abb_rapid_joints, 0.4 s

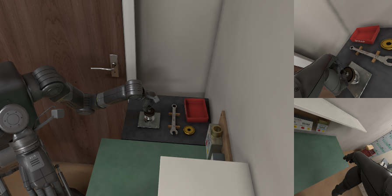R joints 117 6 -88 95 -100 91 -92, 428 82 378, 0 0 -100, 100 0 0, 96, tips 15 -12 123, 21 106 124, 4 106 125, -13 107 122, -28 104 102. L joints -20 25 61 119 -2 -111 59, 91 642 94, 0 0 -100, 41 -91 0, 4, tips 18 -33 106, 19 -60 108, 7 -45 63, -10 -43 56, -22 -41 51. Torso joints 364. Base. Camera 884 71 1059, -60 42 -68, 57 82 0
T_ROB_R: MoveAbsJ [117.0,5.9,-88.4,94.6,-100.0,91.4,-91.6], vmax, fine, tool0;
T_ROB_R: g_MoveTo 96.0;
T_ROB_R: Set_thumb [14.9,-12.0,123.1];
T_ROB_R: Set_index [21.1,105.6,124.2];
T_ROB_R: Set_middle [3.9,106.3,125.3];
T_ROB_R: Set_ring [-12.5,106.7,121.6];
T_ROB_R: Set_little [-28.2,104.3,102.2];
T_ROB_L: MoveAbsJ [-20.0,24.8,60.9,119.4,-2.2,-110.6,59.3], vmax, fine, tool0;
T_ROB_L: g_MoveTo 4.3;
T_ROB_L: Set_thumb [18.3,-33.2,105.6];
T_ROB_L: Set_index [18.9,-60.2,107.9];
T_ROB_L: Set_middle [6.7,-44.7,62.7];
T_ROB_L: Set_ring [-9.9,-42.6,56.1];
T_ROB_L: Set_little [-21.7,-41.4,51.0];
Set_torso [364.3];
Set_base [0.0,0.0,0.0];

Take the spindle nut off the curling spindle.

T_ROB_L: MoveAbsJ [-21.7,24.0,63.1,118.7,0.0,-107.1,56.8], vmax, fine, tool0;
T_ROB_L: g_MoveTo 0.0;
T_ROB_L: Set_thumb [18.5,-36.9,103.6];
T_ROB_L: Set_index [19.9,-53.2,103.9];
T_ROB_L: Set_middle [6.7,-44.5,62.8];
T_ROB_L: Set_ring [-10.7,-43.4,56.1];
T_ROB_L: Set_little [-21.4,-41.4,51.0];
